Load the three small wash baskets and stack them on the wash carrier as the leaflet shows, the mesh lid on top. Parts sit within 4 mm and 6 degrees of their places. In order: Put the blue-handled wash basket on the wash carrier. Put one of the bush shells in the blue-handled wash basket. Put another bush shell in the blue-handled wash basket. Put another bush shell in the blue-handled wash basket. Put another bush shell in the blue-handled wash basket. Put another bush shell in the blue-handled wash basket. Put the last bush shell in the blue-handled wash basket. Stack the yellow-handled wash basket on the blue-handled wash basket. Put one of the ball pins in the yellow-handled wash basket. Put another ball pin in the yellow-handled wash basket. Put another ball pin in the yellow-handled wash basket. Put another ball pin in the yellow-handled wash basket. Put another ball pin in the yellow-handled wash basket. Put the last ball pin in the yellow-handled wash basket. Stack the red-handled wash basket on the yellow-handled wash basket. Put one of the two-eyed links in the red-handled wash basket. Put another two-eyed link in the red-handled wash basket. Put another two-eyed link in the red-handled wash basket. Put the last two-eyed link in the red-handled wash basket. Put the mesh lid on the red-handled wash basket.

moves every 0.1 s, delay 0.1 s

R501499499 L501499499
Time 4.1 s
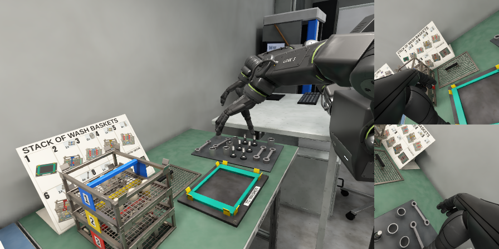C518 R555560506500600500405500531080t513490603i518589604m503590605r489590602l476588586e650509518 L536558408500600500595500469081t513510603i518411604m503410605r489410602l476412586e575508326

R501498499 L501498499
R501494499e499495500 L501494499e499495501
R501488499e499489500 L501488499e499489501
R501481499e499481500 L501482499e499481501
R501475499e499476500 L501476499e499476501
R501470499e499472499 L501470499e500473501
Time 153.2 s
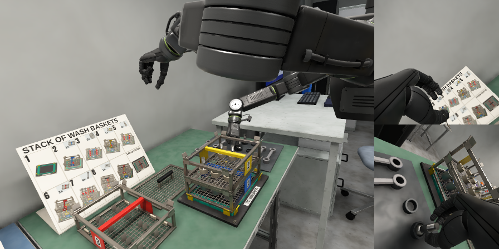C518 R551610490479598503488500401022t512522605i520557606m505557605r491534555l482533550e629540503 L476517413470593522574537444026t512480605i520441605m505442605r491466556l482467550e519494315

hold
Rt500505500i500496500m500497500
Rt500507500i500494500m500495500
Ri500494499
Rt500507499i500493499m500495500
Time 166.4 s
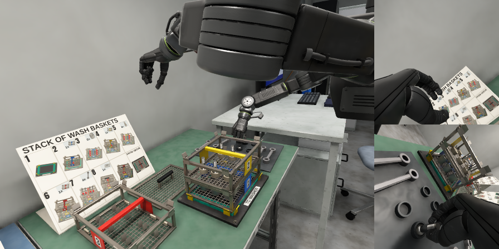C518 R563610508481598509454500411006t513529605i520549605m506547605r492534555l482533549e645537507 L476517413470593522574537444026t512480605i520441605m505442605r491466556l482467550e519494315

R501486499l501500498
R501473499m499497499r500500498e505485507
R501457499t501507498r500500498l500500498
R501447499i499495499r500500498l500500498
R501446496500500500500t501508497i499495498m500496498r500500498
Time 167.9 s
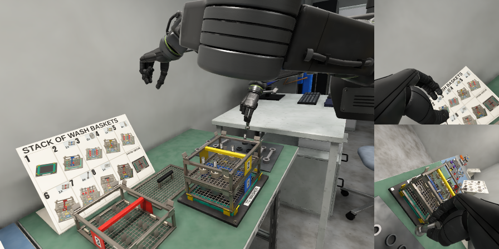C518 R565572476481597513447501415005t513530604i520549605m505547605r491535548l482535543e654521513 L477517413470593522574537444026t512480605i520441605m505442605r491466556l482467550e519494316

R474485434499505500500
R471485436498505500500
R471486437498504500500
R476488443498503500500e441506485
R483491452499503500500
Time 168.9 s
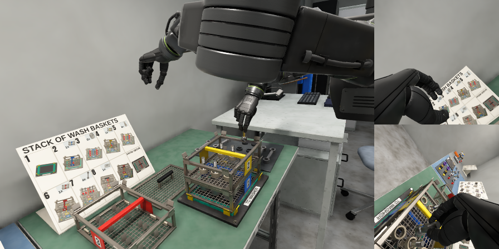C518 R550567435483598513440500420005t513530604i520549605m505547605r491535548l482535543e619529505 L476517413470593522574537444026t512480605i520441605m505442605r491466556l482467550e519494316

R502535500
R501522500500500500500
R502511500
hold
hold
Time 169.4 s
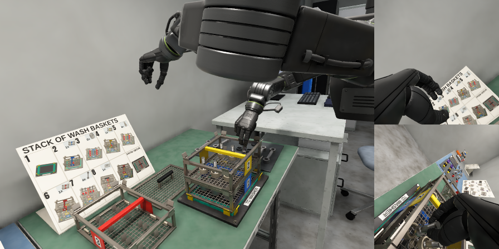C518 R550580435483598513440500420005t513530604i520549605m505547605r491535548l482535543e621535503 L476517413470593522574537444026t512480605i520441605m505442605r491466556l482467550e519494316

hold
R501499500
hold
R501500500498500501500
R501503501496500503500
R502508501494500504500
R502513501495500504500
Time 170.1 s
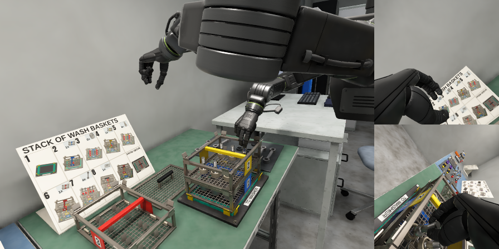C518 R550581435482598510440497420005t513530604i520549605m505547605r491535548l482535543e622536503 L476517413470593522574537444026t512480605i520441605m505442605r491466556l482467550e519495316

R502516501496500503500
R502516501
R502512500
hold
hold
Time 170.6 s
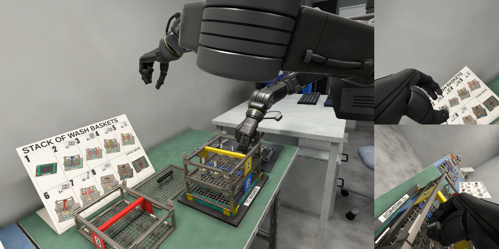C518 R550587435479598505440491421005t513530604i520549605m505547605r491535548l482535543e626540503 L476517413470593522574537444026t512480605i520441605m505442605r491466556l482467550e519494316

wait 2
Rt500504499i499496499m500499500
Rt501500500i500499500m500499500
Rt500499500i500501500m500501500
R501500500t500498500i500502500m500502500
Rt500498500i500503500m500503500
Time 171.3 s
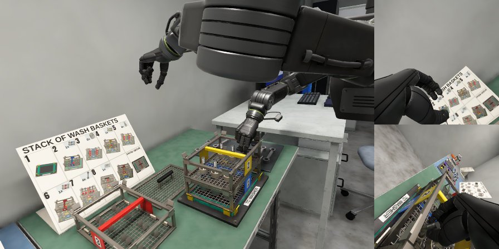C518 R550587435479598506440491421008t513528605i520550606m505547606r491535548l482535543e626540503 L476517413470593522574537444026t512480605i520441605m505442605r491466556l482467550e519494316

Rt500497500i500503500m500503500
Rt500495500i500505500m500507500r500499502l500498502
Rr501497503l500499502
Rr500499505l501498504
Rm500502500
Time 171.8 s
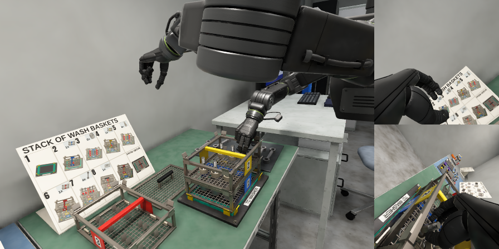C518 R550588435479598506440491421019t513523605i520556606m505555606r492533550l481534545e626540503 L476517413470593522574537444026t512480605i520441605m505442605r491466556l482467550e519494316

Rr500500503l500500502
Rr500500502l500500501
R501493500r500500502l500500501
R501482500l500500501
R502469501r500500502l500500501
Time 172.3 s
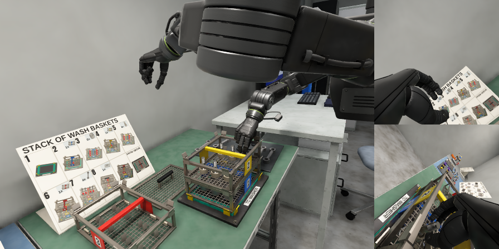C518 R550586435479598505440491421021t513523605i520556606m505556606r491534554l482533548e626539503 L476517413470593522574537444026t512480605i520441605m505442605r491466556l482467550e519495316

R502460503500499500500l500500501
R504459509
R506463517500499499500l501500501
R509472529500498499500
R512480542500498498500
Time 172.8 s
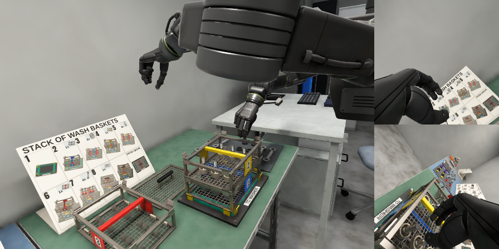C518 R552571440479598505441492420021t513523605i520556606m505556606r492533556l482533549e627530508 L476517413470593522574537444026t512480605i520441605m505442605r491466556l482467550e519495316

R515488554500497498500
R517496561500497498500
R518502565500496498500
R518508566501496498500e537487505
R519512565501496498500
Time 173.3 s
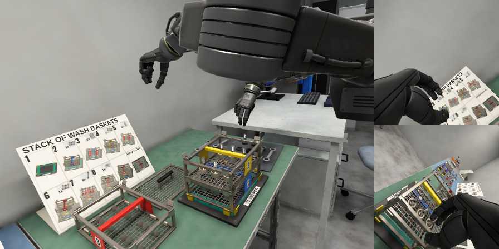C518 R558569464482598504445493417021t513523605i520556606m505556606r492533556l482533549e644523512 L477517413470593522574537444026t512480605i520441605m505442605r491466556l482467550e519494315

R519515565502496498500
R520516564502496499500
R521517563502496499500
R522517563503496500500
R522518563503496500500
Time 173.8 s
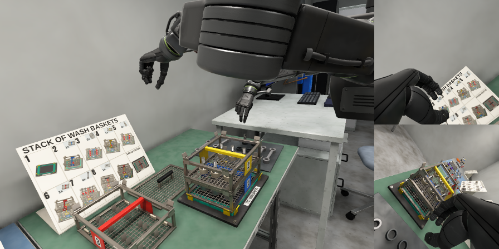C518 R565576491483598505450496414021t513523605i520556606m505556606r492533556l482533549e655522512 L477517413470593522574537444026t512480605i520441605m505442605r491466556l482467550e519494315

R523518562503497500500
R523518562503497500500
R521517558503497501500e500501500
R518515553503497501500
R514514542
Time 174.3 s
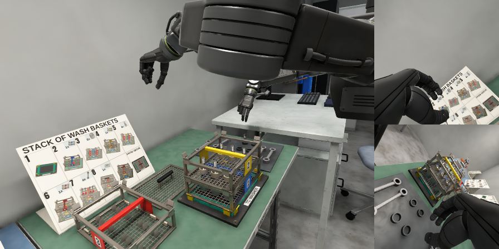C518 R573583517481598507454498411021t513523605i520556606m505556606r492533556l482533549e657523512 L477517413470593522574537444026t512480605i520441605m505442605r491466556l482467550e519494315

R510514529502499500500
R506520516
R503529507
R501534501
R501534499
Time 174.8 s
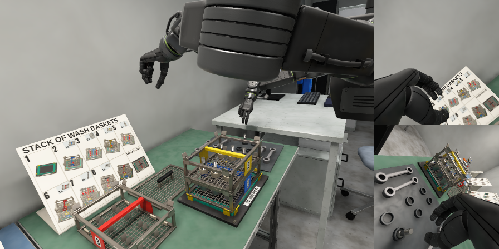C518 R576593525481598508455499411021t513523605i520556606m505556606r492533556l482533549e654527511 L477517413470593522574537444026t512480605i520441605m505442605r491466556l482467550e519494315

R501526499
R501515499501500500500
hold
hold
hold
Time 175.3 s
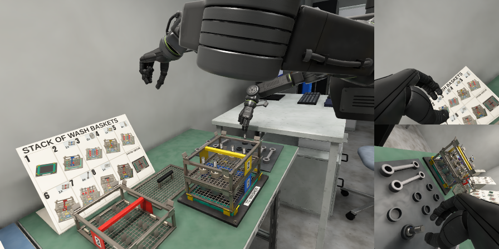C518 R576600525481598509455499411021t513523605i520556606m505556606r492533556l482533549e652530510 L477517413470593522574537444026t512480605i520441605m505442605r491466556l482467550e519494316

R500506499m500501500
R500513499501500500500
R500520498
R500522498
R501522498
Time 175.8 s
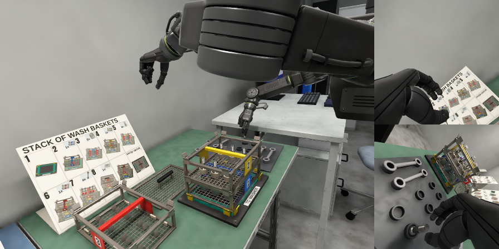C518 R575605525481598510455500411021t513523605i520556606m505557606r492533556l482533549e651533509 L477517413470593522574537444026t512480605i520441605m505442605r491466556l482467550e519494316

R501518499
R501511499
hold
R501501499
hold
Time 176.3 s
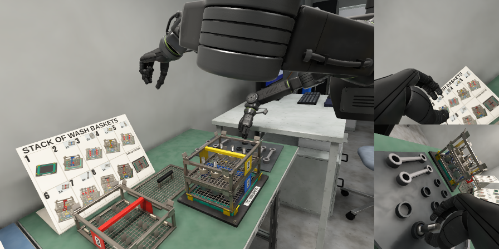C518 R575610525481598510455500411021t513523605i520556606m505557606r492533556l482533549e649535508 L477517413470593522574537444026t512480605i520441605m505442605r491466556l482467550e519494315

hold
Rt500505500i500493500m500494500
hold
Rt500505500i500493500m500494500
Rt500505500i500493500m500494500
Rt500505500i500493500m500494500
Rt500501500m500494499
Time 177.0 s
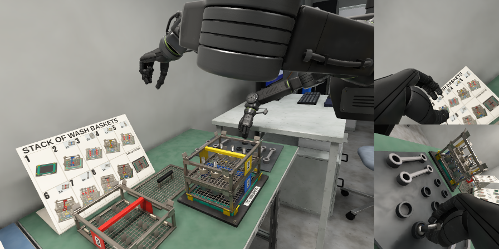C518 R575610525481598510455500411008t513528605i521548607m505549606r492533556l482533549e649535508 L477517413470593522574537444026t512480605i520441605m505442605r491466556l482467550e519494316

Rt500504498i499496498m500498498r500500499
Rt501510496i498495497m500497497r500500498l500500499
R500493500t501513496i498497498r500500497l500500498e499494502
R500482500t501509498i499499499m500498499
R500465499i500501499m500497499r500500497l500500498
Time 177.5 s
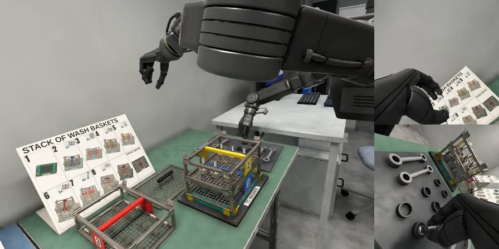C518 R575610525481598510455500411005t513528604i520543606m505548605r492533554l482533549e649535509 L477517413470593522574537444026t512480605i520441605m505442605r491466556l482467550e519494316

R501450497501501501500i500501499m500496498l500500498
R499441492501501502500m500495498r500500498
R496437485502501503500t501509497i500501499r500500498l500501498
R491440475502501504500t501510497i500500499m499494498r500500498e519475504
R486444465503502504500i500500499r500501498l500501498e516477503
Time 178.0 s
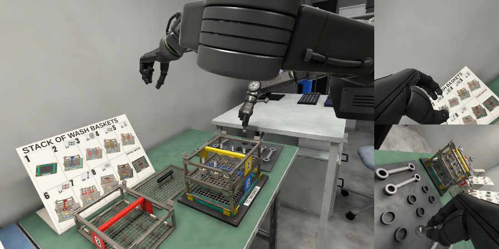C518 R575591523480597512454501411004t513529605i519543606m506549605r492533551l482534546e656526511 L477517413470593522574537444026t512480605i520441605m505442605r491466556l482467550e519494315

R482452455503502505500i500500499r500501498e510483502
R479459447503502505500i500501499m500494497l500501498e503488502
R477467442502502505500e496493502
R475473438502503505500e489495503
R475479436501503504500t500509497i500501499r500501499
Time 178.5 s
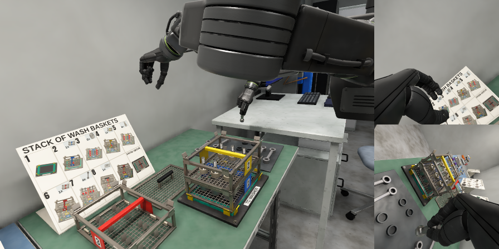C518 R567571506474595517451503413003t513529604i519542606m505549606r492534548l482535543e661519512 L477517413470593522574537444026t512480605i520441605m505442605r491466556l482467550e519494316

R475483435501503504500
R475487435
R474490434500502502500
R474493434499503501500
R475494433
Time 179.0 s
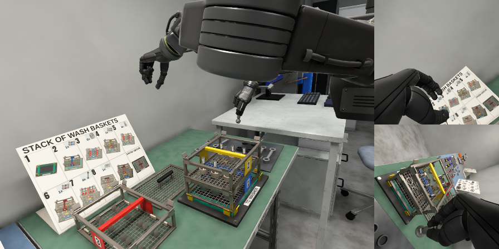C518 R556564476471593521447502415003t513529604i519542606m505549606r492535547l482535543e646520513 L477517413470593522574537444026t512480605i520441605m505442605r491466556l482467550e519494316

R476495434498503500500
R476496434497503499500e442510488
R476497434497503498500e440510484
R476497434496503497500e437508478
R476497434496502496500i501502499r500501499
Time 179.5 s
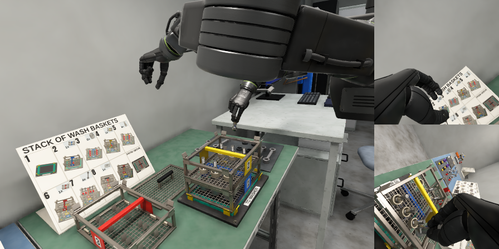C518 R545563448474595519443501418003t513529604i519542606m505549606r492535547l482535543e622525507 L476517413470593522574537444026t512480605i520441605m505442605r491466556l482467550e519494316

R476496434496502496500
R477497434496502496500
R477498435496502496500
R479500440496502497500
R482501448497501498500t498507497i499499500
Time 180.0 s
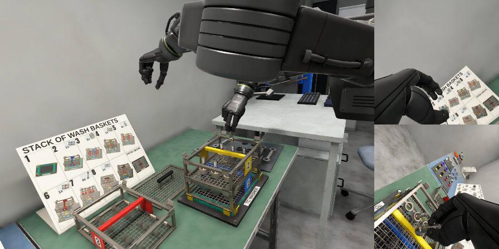C518 R536562423480597515441501419004t513530604i520545605m505549606r492536547l482535543e602527495 L476517413470593522574537444026t512480605i520441605m505442605r491466556l482467550e519494316

R487505461498501499500
R492511476
R496522489
R499533496499500500500
R501539499
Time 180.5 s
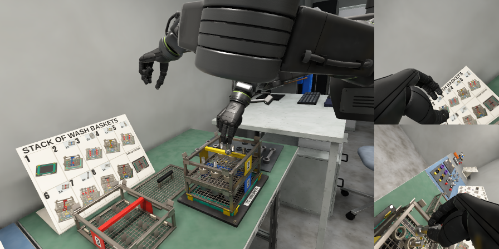C518 R530567407483598513440500420004t513530604i520545605m505549606r492536547l482535543e592532483 L476517413470593522574537444026t512480605i520441605m505442605r491466556l482467550e519494316

R502538500
R502529500
R502516500
hold
Rm500492496
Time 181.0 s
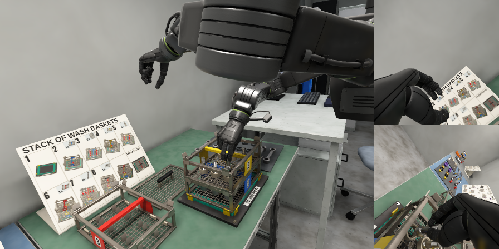C518 R530580407483598512440500420004t513530604i520544605m505549606r492536547l482535543e594538482 L476517413470593522574537444026t512480605i520441605m505442605r491466556l482467550e519494316

hold
hold
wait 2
R502499501
hold
hold
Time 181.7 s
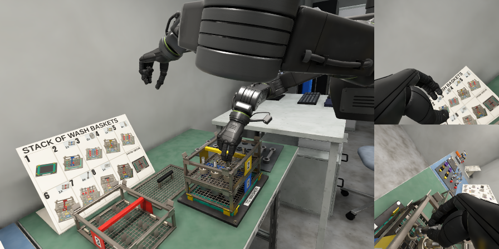C518 R530580407483598512440500420004t513530604i520544605m505549605r492536547l482535543e594538482 L476517413470593522574537444026t512480605i520441605m505442605r491466556l482467550e519494316

hold
R502501500500500503500
R503503499500500505500
R503507499499500507500
R503509499499500507500
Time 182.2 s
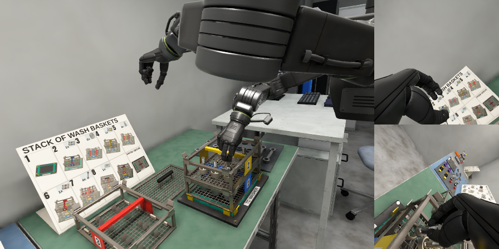C518 R531581407480597512440498420004t513530604i520544605m505549605r492536547l482535543e595540482 L476517413470593522574537444026t512480605i520441605m505442605r491466556l482467550e519494316

R503513500e506508500
R502514499500500503500
R502515500
R501512500
R501508500
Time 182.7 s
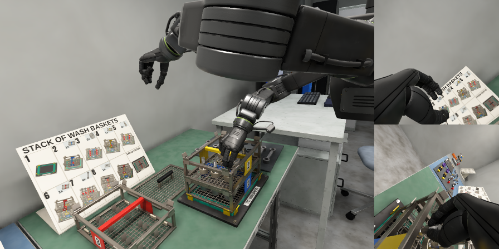C518 R531586407475596512440494420004t513530604i520544605m505549605r492536547l482535543e598543482 L476517413470593522574537444026t512480605i520441605m505442605r491466556l482467550e519494316

R502503500
hold
hold
hold
Rt499506498m500495497
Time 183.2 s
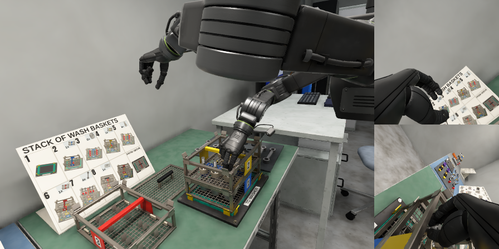C518 R531588407475596512440494420004t513530604i520544605m505549605r492536547l482535543e598544482 L476517413470593522574537444026t512480605i520441605m505442605r491466556l482467550e519494316

Rt500502499m500498499
Rt500499500i500501500m500501500
Ri500502500m500501500
Rt500498500i500503500m500502500
Rt500497500i500503500m500502500
Rt500494500i500507500m500505500r500499501l500499501
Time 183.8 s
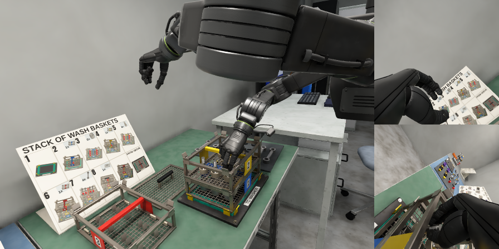C518 R531588407475596512440494420009t513528604i520546605m505552605r492536547l482535543e598544482 L476517413470593522574537444026t512480605i520441605m505442605r491466556l482467550e519494316

Ri500509501
Rt500497501r500500504l500499503
Rr500499504l501498504
R501498500r500499507l501499505
R501488501r500499505
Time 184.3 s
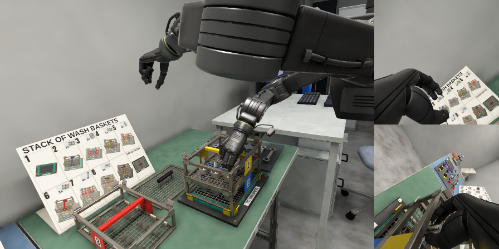C518 R531588407475596512440494420021t512522605i520556606m505556606r492534552l482533547e598544482 L476517413470593522574537444026t512480605i520441605m505442605r491466556l482467550e519494316

R502476502500500501500l500500503
R503463506
R504455510501500501500r500500501
R505457517501500501500
R506464522
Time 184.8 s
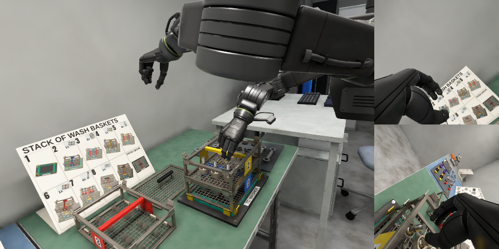C518 R531574410473596512440494420021t512523605i520556606m505556606r492534555l482533550e597537486 L476517413470593522574537444026t512480605i520441605m505442605r491466556l482467550e519494316

R508478530
R509488537
R510498544499500499500
R511503548e532489528
R510506544
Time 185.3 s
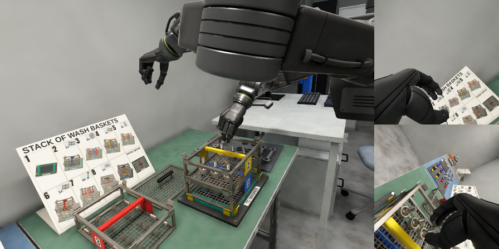C518 R534569425474596512440493420021t512523605i520556606m505556606r492534556l482533550e606532497 L476517413470593522574537444026t512480605i520441605m505442605r491466556l482467550e519494316

R509506535500500499500
R506504521
hold
hold
hold
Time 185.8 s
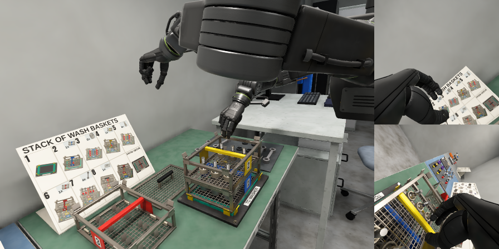C518 R536571434474596512440494420021t512523605i520556606m505556606r492534556l482533550e612530501 L476517413470593522574537444026t512480605i520441605m505442605r491466556l482467550e519494315

R501499500
hold
R503496505499502500500 L500504499t500501500i500499500m500499500
R506491514498505500500 L496514495499499499500
R509483527497509500500 L491527490498499498500m500499500
R512477539496514500500 L486539486496498496500
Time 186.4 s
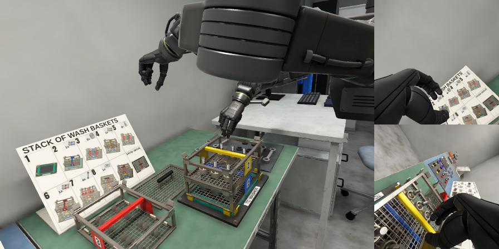C518 R536569437475596511438493422021t512523605i520556606m505556606r492534556l482533550e615529503 L475519412471593522575537444028t512481605i520440605m505441605r491466556l482467550e519496315

R515472547495518500500 L482549483494498494500
R516471550495521501500 L479554482493497493500e499510500
R515471549494522501500 L478557480492497493500e498507503
R514472546494523502500 L477557480492497492500
R514474544494523502500 L477557479492496492500
